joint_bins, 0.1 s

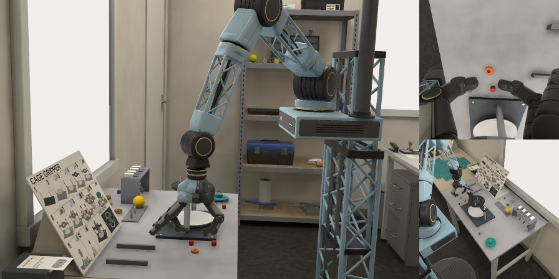R joints -52 56 -9 104 22 21 31, 510 453 59, 0 0 -100, 100 -7 0, 37, tips 0 -34 160, 30 125 157, 0 27 160, -30 124 157. Torso joints 651. Base. Camera 515 1873 574, -3 -99 -15, -100 2 3

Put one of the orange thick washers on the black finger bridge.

128 129 128 128 128 127 128 67 128 127 127 128 129 127 128 133 130 128 129 127 128 128 128 128
